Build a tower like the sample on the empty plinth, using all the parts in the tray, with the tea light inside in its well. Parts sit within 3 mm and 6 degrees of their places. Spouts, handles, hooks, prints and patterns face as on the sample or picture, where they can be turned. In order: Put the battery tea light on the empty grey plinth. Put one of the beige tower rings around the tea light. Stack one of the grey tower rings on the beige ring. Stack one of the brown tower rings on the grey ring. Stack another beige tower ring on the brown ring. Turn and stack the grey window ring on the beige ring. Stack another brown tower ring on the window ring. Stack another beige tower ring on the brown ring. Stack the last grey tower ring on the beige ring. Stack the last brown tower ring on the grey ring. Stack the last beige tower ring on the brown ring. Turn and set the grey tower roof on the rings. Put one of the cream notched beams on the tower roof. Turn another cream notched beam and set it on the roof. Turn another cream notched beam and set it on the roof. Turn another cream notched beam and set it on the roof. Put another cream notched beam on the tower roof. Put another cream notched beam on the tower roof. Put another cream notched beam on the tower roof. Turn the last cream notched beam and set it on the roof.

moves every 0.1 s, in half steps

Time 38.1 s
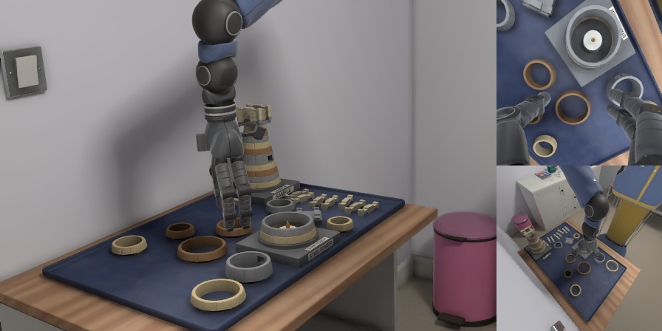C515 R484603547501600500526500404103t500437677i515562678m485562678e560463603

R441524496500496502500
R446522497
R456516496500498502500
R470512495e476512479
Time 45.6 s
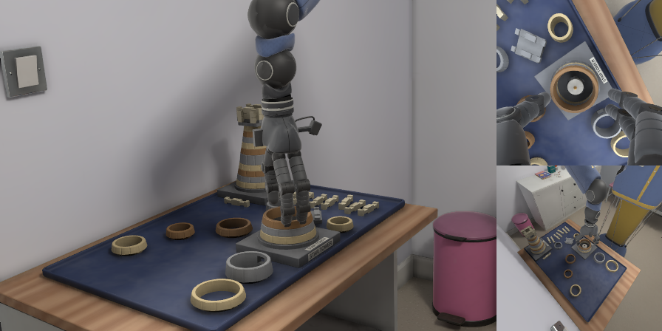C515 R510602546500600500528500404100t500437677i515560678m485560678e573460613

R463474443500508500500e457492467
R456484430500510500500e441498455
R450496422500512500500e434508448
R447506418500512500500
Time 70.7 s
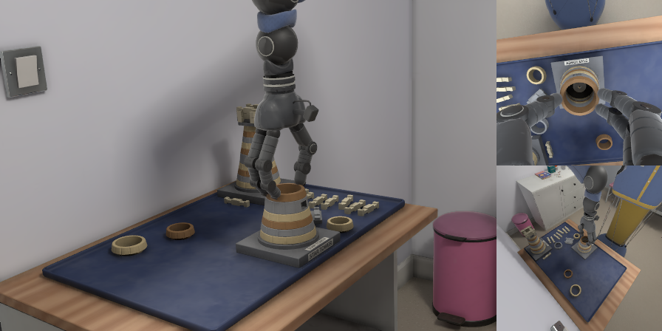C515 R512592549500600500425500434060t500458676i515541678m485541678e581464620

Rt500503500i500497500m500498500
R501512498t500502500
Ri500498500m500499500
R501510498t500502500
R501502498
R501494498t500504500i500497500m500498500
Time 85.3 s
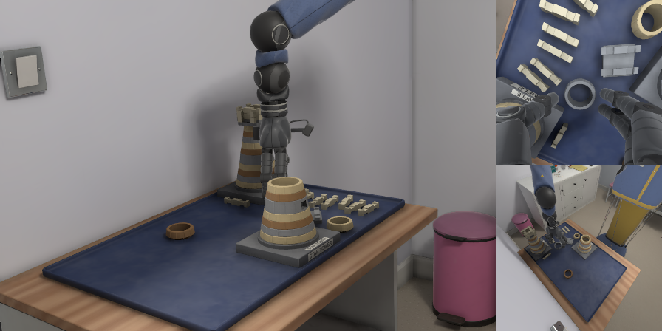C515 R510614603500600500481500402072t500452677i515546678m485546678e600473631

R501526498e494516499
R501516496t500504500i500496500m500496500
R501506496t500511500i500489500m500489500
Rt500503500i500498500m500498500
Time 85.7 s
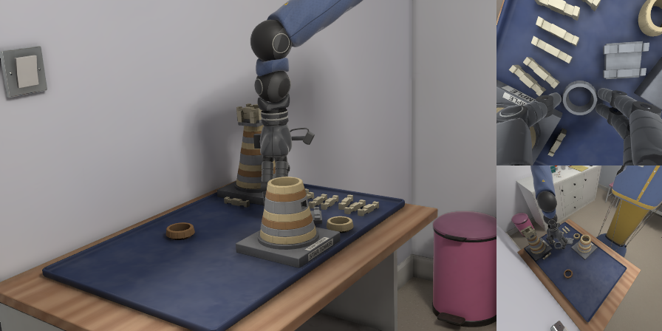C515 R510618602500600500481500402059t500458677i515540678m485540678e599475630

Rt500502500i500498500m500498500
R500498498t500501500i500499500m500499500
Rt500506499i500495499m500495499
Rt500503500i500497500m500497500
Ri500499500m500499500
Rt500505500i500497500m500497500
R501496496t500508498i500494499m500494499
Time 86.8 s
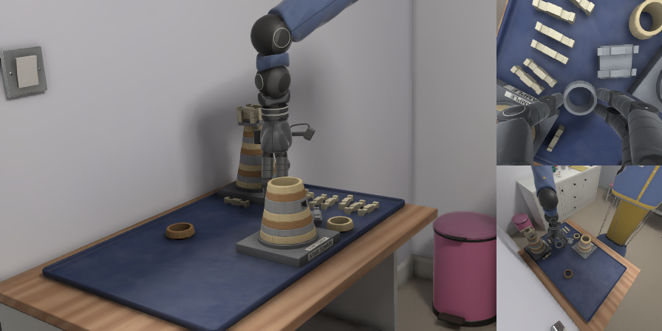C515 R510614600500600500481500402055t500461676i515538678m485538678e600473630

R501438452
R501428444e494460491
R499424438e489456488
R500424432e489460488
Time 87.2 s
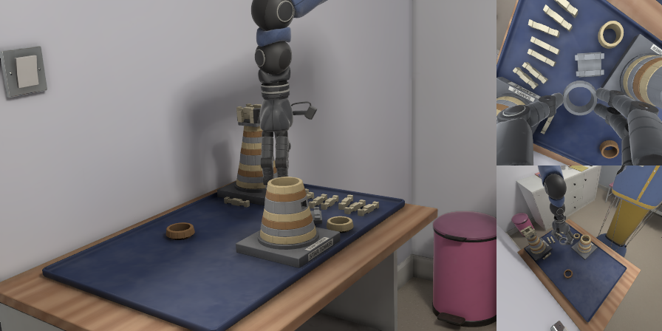C515 R511599588499600500481500402055t500461676i515538678m485538678e599464629

R501426430e488460486
R501428430
R500438424
R499448420
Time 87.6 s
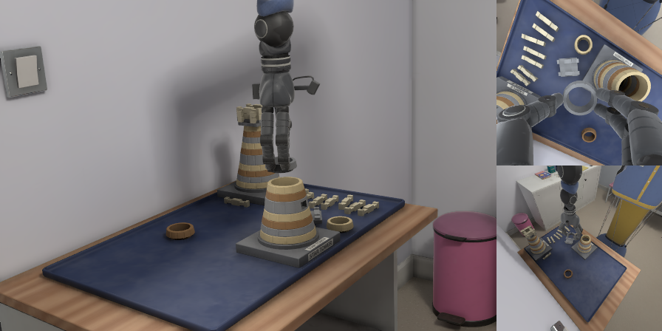C515 R511584573499600500481500402055t500461676i515538678m485538678e596455625

R501464419
R501480421e464488478
R499494428
R500502440
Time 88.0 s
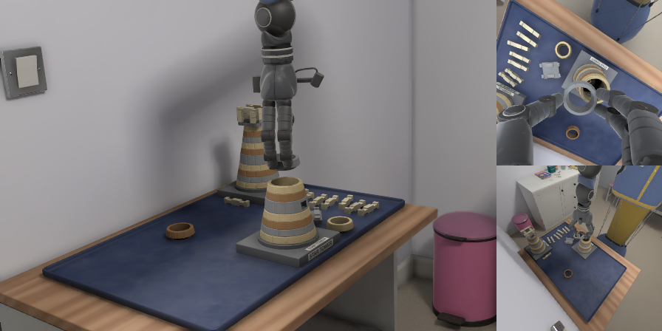C515 R512579556500600500481500402055t500461676i515538678m485538678e588451620

R502508456
R501506471
R501502485
R501500494
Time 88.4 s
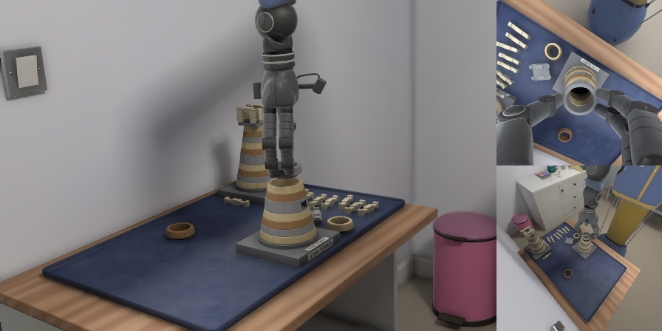C515 R512581550500600500481500402055t500461676i515538678m485538678e584453618

hold
hold
hold
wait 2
R500506498
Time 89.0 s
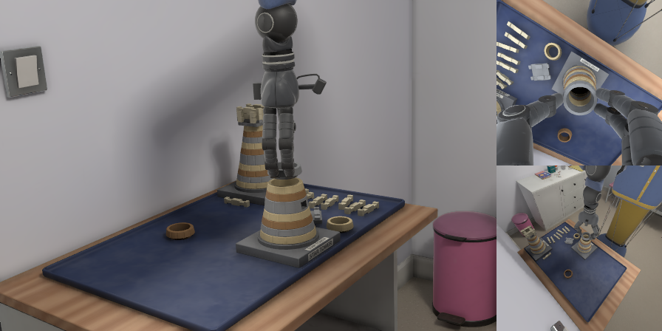C515 R512581549500600500481500402055t500461676i515538678m485538678e584453618

R500514498
R499514496
R499510496
R501508498
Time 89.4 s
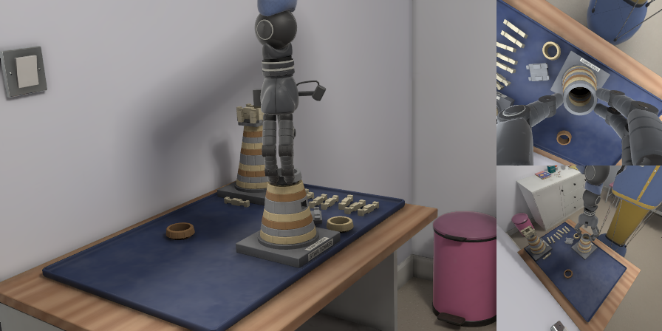C515 R512584549500600500481500402055t500461676i515538678m485538678e583455618

R501506498
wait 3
Rt500504499i500496499m500496499
Rt500499500i500499500m500499500
Rt500499500i500502500m500502500
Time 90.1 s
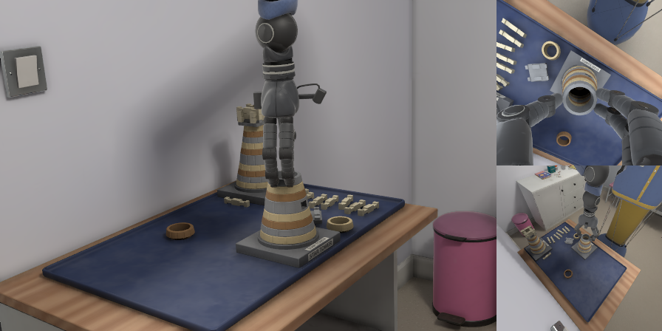C515 R512586549500600500481500402057t500459676i515538678m485538678e583456618

Rt500498500i500503500m500503500
Rt500497500i500504500m500504500
Rt500496500i500505500m500505500
Ri500503500
R500494498t500498500m500502500
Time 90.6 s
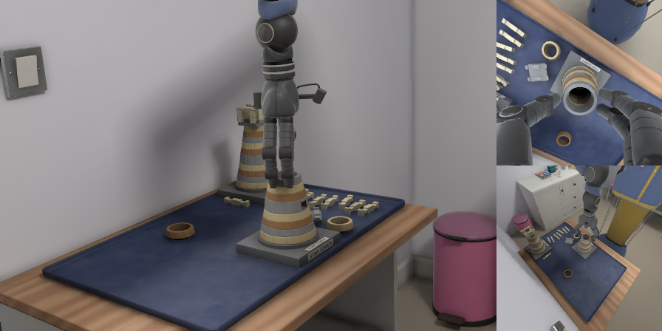C515 R512586549500600500481500402065t500456676i515543678m485543678e583456618

R496484499
R490476500
R477472508e496482493
R464474513
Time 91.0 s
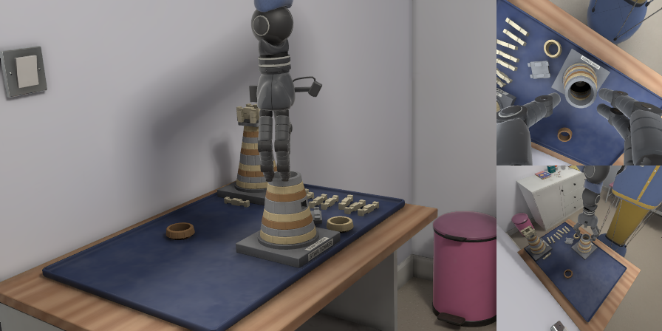C515 R510583550500600500481500402066t500455676i515544678m485544678e582453617

R447480519
R436492526
R426510533e464510480
R418530537
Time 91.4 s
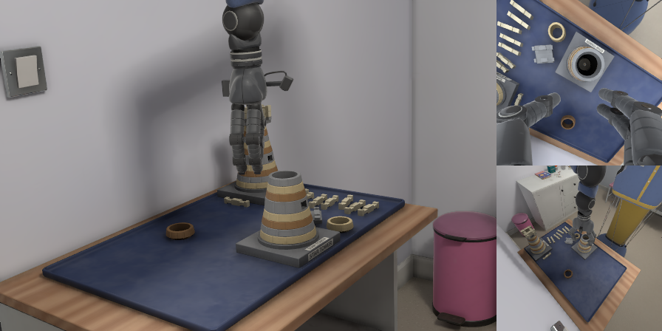C515 R495581557501600500481500402066t500455676i515544678m485544678e577453614

R415542533
R418550535
R418554535e445542470
R420554534
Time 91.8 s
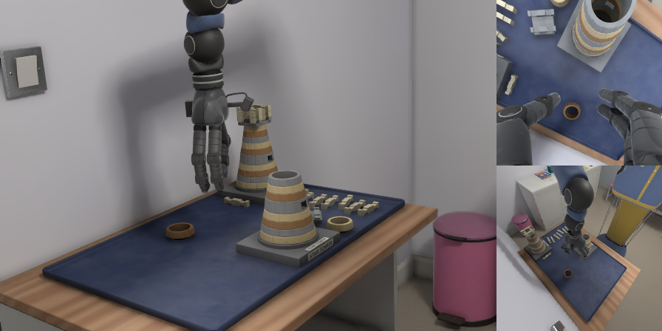C515 R476592564501600499481499402067t500455676i515544678m485544678e565461607

R423556531
R431556529
R442550525
R455542519
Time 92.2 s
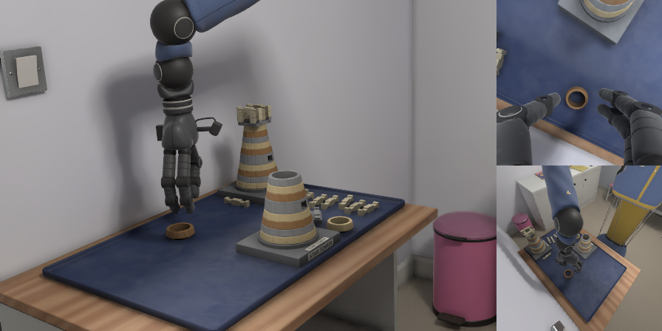C515 R460604571501600499481500402067t500455676i515544678m485544678e555471600

R470530512
R483520504
R492508502
R500502498
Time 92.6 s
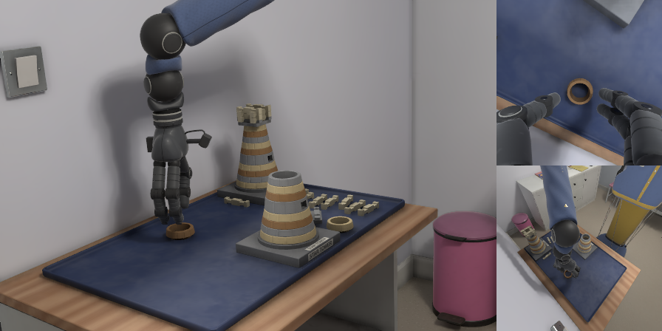C515 R455609573500600500481500402067t500455676i515544678m485544678e551476598

hold
hold
hold
hold
hold
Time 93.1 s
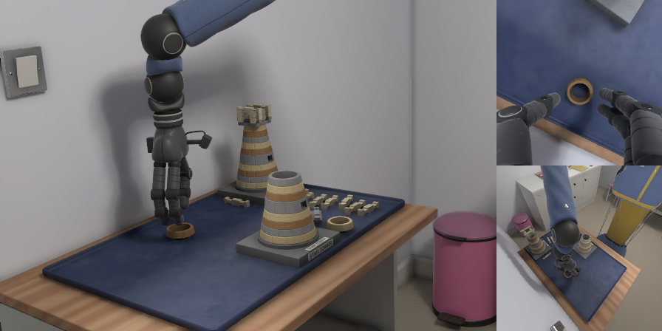C515 R455610573500600500481500402067t500455676i515544678m485544678e551476598

R501508498
R501518498e490516492
R501528496e490520492
R501530496e490524492
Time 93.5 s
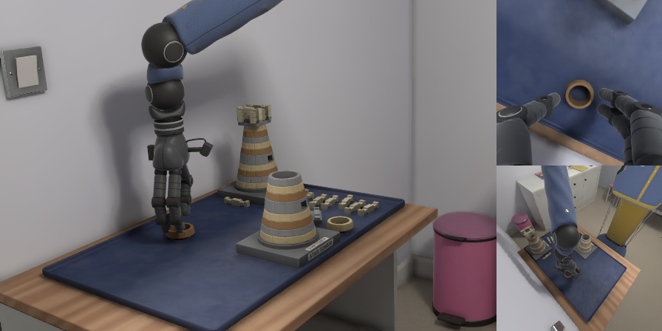C515 R455614573500600500481500402067t500455676i515544678m485544678e551478597

R501526498
R500514500t500504500i500496500m500496500
R502506500t500511500i500489500m500489500
R501502498t500503500i500498500m500497500
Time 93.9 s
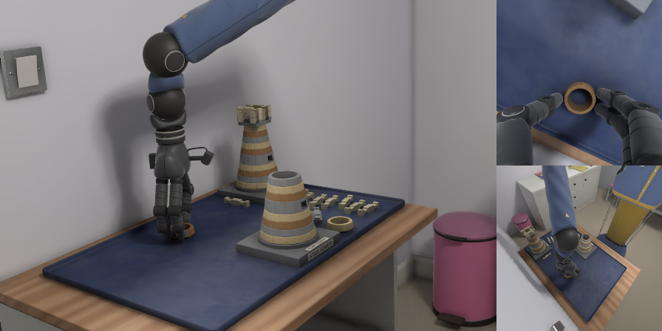C515 R456618573500600500481500402054t500461677i515538678m485538678e550481597

Rt500502500i500498500m500498500
Rt500501500i500499500m500499500
Rt500506499i500495499m500495499
Rt500509499i500493499m500493499
Rt500509498i500493499m500493499
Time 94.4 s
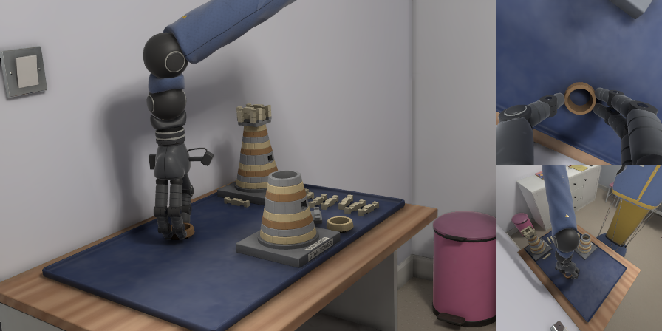C515 R456619573500600500481500402050t500463676i515536678m485536678e550481597

hold
R501496498t500509498i500492499m500492499
R507486494
R514474490
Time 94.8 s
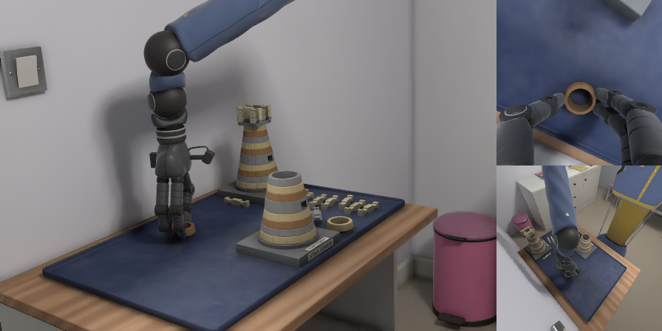C515 R456617573500600500481500402050t500464676i515536678m485536678e551480597

R527462485
R538452480
R552438477
R561430471500498498500e540452527
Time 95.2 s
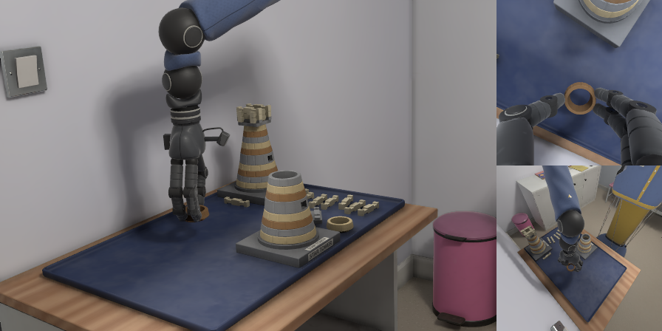C515 R464608569499600500481500402050t500464676i515536678m485536678e557473603

R569424469e544444526
R574424465
R573426463500498498500
R573428463
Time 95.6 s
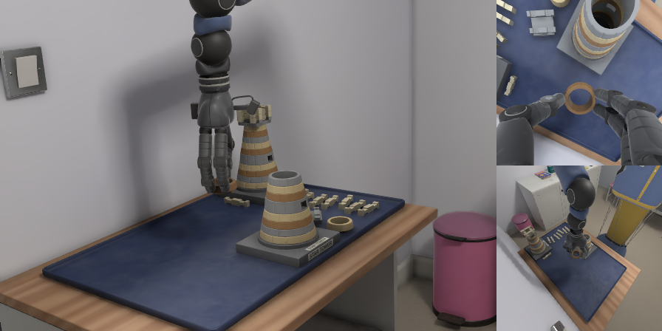C515 R482589562499600501483501401050t500464676i515536678m485536678e568460610

R576432465e546458522
R577438462e546460520
R577452462500498498500e544468518
R575468463
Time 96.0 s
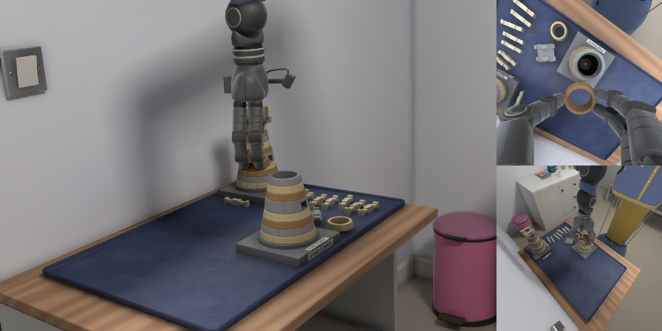C515 R500578555499600501484501401050t500464676i515536678m485536678e579451615

R566484467
R555494474
R540504480
R527506485
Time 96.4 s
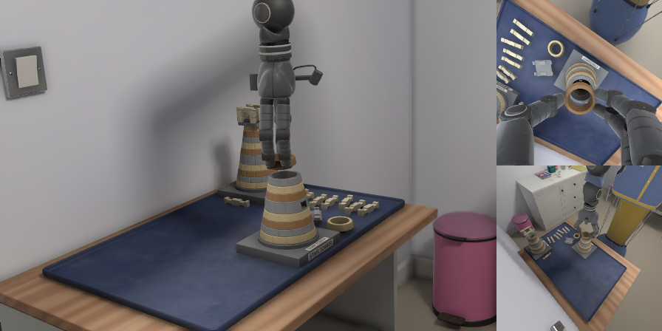C515 R511577550499600500484500401050t500464676i515536678m485536678e584450618

R514504490
R505500495500500498500
hold
hold
hold
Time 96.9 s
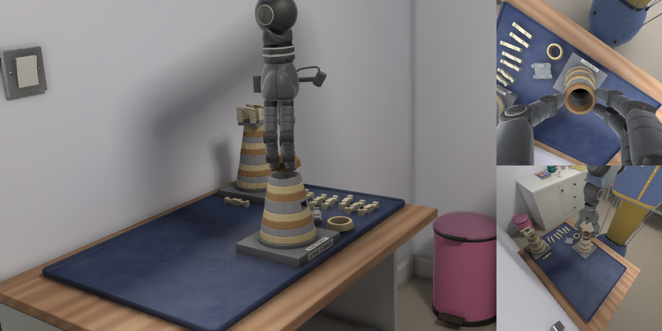C515 R512578549500600500484500401050t500464676i515536678m485536678e584451618

hold
hold
R500506498500502500500
R500514498e499508502
R500514498500502500500
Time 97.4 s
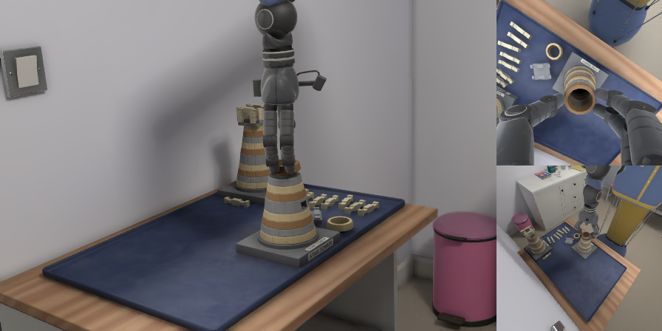C515 R512580550500600500483500401050t500464676i515536678m485536678e584452618

R499510496
R499508496
R501506498
R501502498
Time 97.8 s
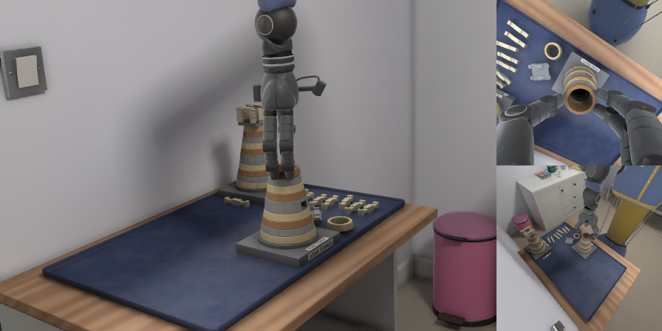C515 R512582550500600500482500402050t500464676i515536678m485536678e583453618

hold
R499498496
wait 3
Rt500504499i500496499m500496499
R501496498t500499500i500499500m500499500
Rt500499500i500502500m500502500
Rt500498500i500503500m500503500
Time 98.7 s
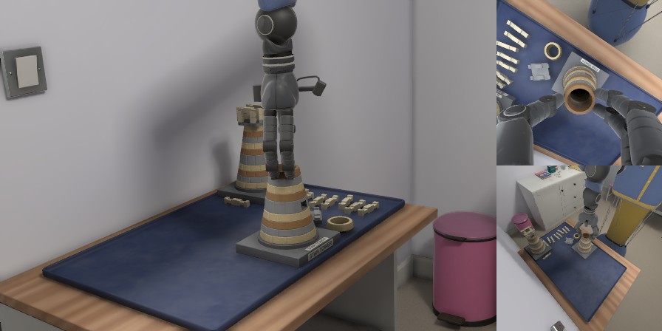C515 R512582549500600500482500402052t500462677i515536678m485536678e583453618

Rt500497500i500504500m500504500
Rt500496500i500504500m500505500
Rm500503500
R500496498t500498500
